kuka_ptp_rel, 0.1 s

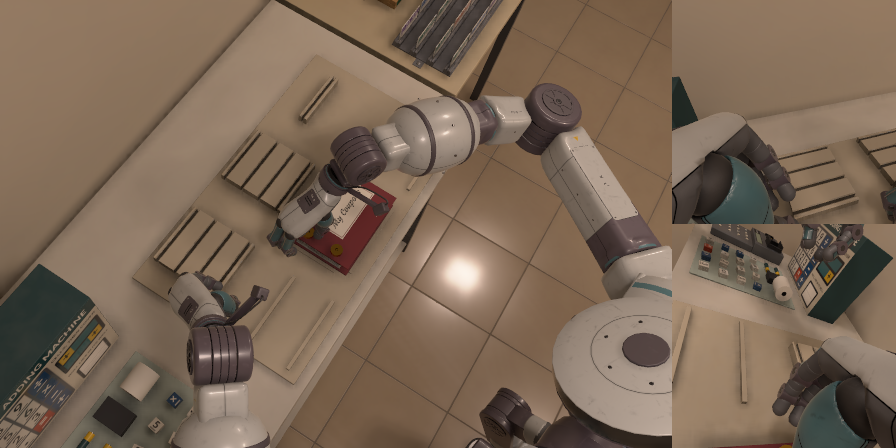R joints 120 35 -75 103 88 -66 -1, 737 36 72, 0 -1 -100, 38 93 -1, 43, tips 24 23 154, 33 86 155, 9 86 154. L joints 119 66 -60 112 83 -75 65, 738 260 208, -2 -46 -89, -99 -14 9, 17, tips 21 -39 153, 30 -76 155, 6 -76 155. Torso joints 281. Base. Camera 413 494 1386, 20 -37 -91, -76 -64 9

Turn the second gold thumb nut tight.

R: PTP_REL {A1 0.13, A2 -0.32, A3 -0.27, A4 -0.34, A5 0.01, A6 0.20, A7 0.01}
R: GRIP(31.1)
R: SET_thumb({thumb_x -0.2, thumb_y 1.2, thumb_z -0.5})
L: PTP_REL {A1 -0.04, A2 -0.03, A3 -0.04, A4 0.00, A5 -0.05, A6 0.03, A7 0.02}
L: GRIP(16.5)
